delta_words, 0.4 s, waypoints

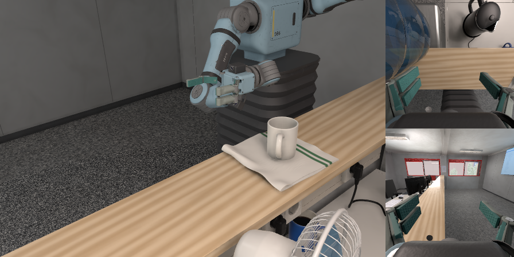R 3 311 856, -83 -3 -55, -55 -1 83, 120. L 670 286 1068, 0 100 0, -79 0 -62, 120. Camera 511, -3 44 90, 100 6 0

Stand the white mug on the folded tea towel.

R left 36 up 1 near 21 tipnear 2 cw 1 tipleft 2 L right 1 away 1
